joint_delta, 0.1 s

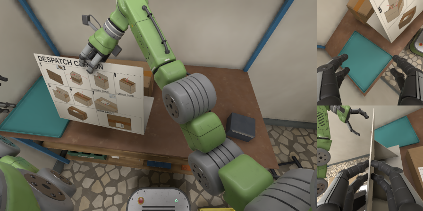R joints -29 47 65 4 89 -123 105, 513 251 401, -22 69 -69, 90 -13 -42, 0, tips 19 -6 146, 18 8 146, -18 6 146, -18 -7 146. L joints 60 28 68 25 96 -151 45, 462 596 308, 46 -22 -86, -82 -48 -31, 105, tips 18 60 147, 18 -60 147, -18 -60 147, -18 61 147. Torso joints 670. Base. Head 0 55. Camera 106 4 746, 57 0 -82, 0 -100 0

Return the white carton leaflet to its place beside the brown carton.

R491460486526478535455501t500516491i500478488m500475485r500524486 L500498503499502499502501t500500500i500501500m500499500r500500500 B500500500
